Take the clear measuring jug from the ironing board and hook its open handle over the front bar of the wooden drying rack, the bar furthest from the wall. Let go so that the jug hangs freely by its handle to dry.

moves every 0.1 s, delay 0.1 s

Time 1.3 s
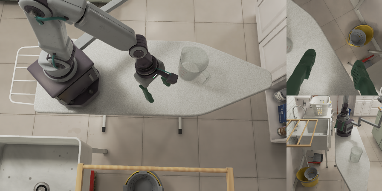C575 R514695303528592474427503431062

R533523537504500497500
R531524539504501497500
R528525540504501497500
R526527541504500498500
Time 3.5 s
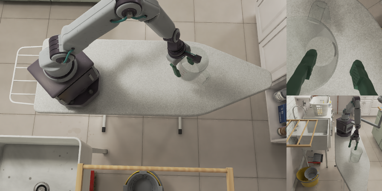C575 R541734334533593482426513434060

R502512500
R501507500
R501503500
hold
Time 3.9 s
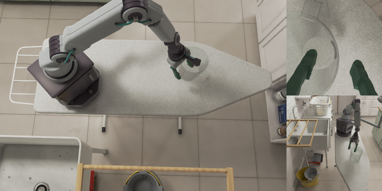C575 R542739334533593482426514434060

hold
R500500500500500500460
R500500500500500500460
R500500500500500500460
R500500500500500500460
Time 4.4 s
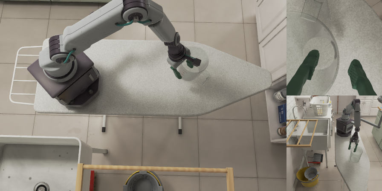C575 R542739334533593482426514434045

R500500500500500500475
hold
hold
hold
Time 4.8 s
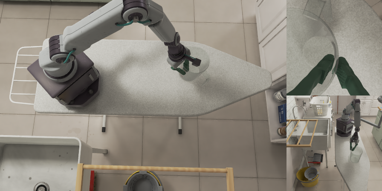C575 R542739334533593482426514434003

R500495500
R499489499
R498478497
R497467493500501499500
R494459488498503499500
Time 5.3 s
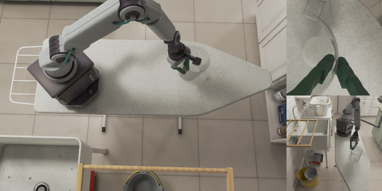C575 R541732333533593482426513434003

R491456482496505499500
R488456478494508499500
R485458475493510499500
R484461472492510498500
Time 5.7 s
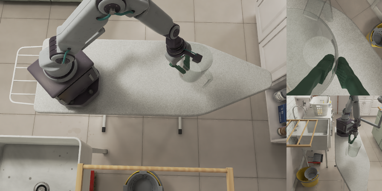C575 R537716326533591474422511439003

R482463469492510498500
R482466466491511498500
R481468464491511497500
R481471462491511496500
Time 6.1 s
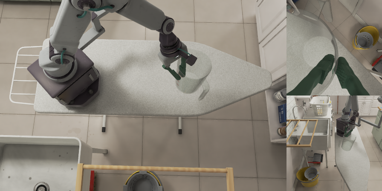C575 R529699313530586459413506451003

R480474460491511496500
R481477458490511496500
R481480456490510496500
R480484455490510496500
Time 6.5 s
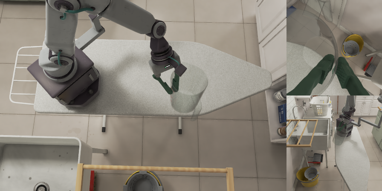C575 R521688296526578443407506464003

R481487454490510496500
R483492456491509495500
R485496461492508495500
R489499471494506497500
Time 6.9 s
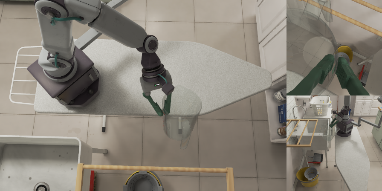C575 R512682277522567429403508477003

R494501482496504498500
R497501492
R499500498
hold
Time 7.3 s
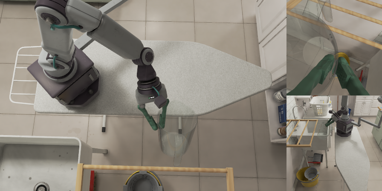C575 R509682268519562424402510483003

hold
R501503498498500500500
R501508495496500500500
R500515490494500500500
R500521484491501501500
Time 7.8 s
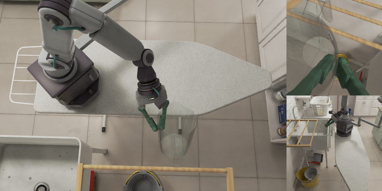C575 R509684267519560422402509483003

R500528482489502501500
R500533483487502501500
R501534483487501501500
R501532480487501501500
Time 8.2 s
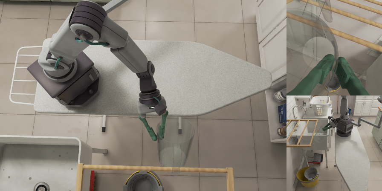C575 R509696259516547413401504484003

R500530477487501500500
R499527476488500500500
R499523480490500500500
R499518485493500500500
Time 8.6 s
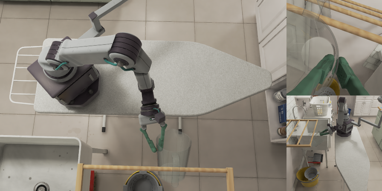C575 R509709250516529406401500484003

R500512491496500500500
R500506495498500500500
R500503499499500500500
hold
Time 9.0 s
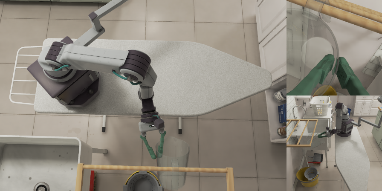C575 R509715245515522404401498484003

hold
R500500500500500500532
hold
hold
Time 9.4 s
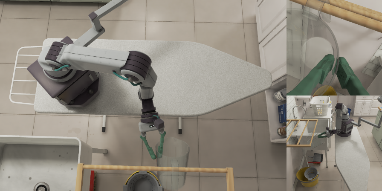C575 R509715245515522404401498484006

hold
hold
hold
R500500501
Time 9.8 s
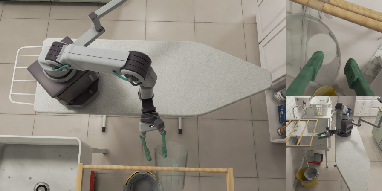C575 R509715245515522404401498484038

R499498504
R499496508
R498491517
R497486526500500500517
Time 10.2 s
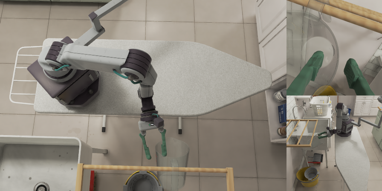C575 R508714247516522404401498484038

R497481532
R497477535500500500539
R497474532
R497474527
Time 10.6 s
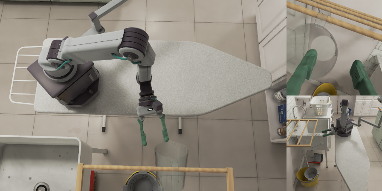C575 R507706260516522404401498483067

R498480518
R499487510
R499494504
R500498501
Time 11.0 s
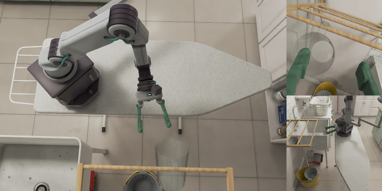C575 R506698269516522404401498483080

hold
hold
hold
hold
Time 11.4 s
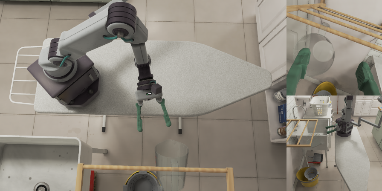C575 R506697269516522404401498484080

hold
hold
hold
hold
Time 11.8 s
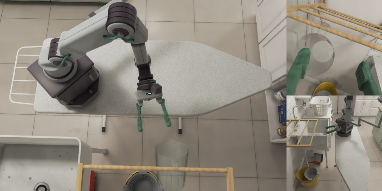C575 R506697269516522404401498484080

hold
hold
hold
hold
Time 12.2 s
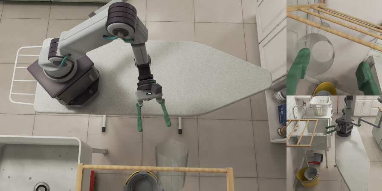C575 R506697269516522404401498484080

hold
hold
hold
hold
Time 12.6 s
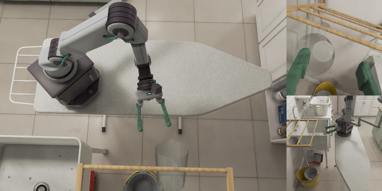C575 R506697269516522404401498484080

done
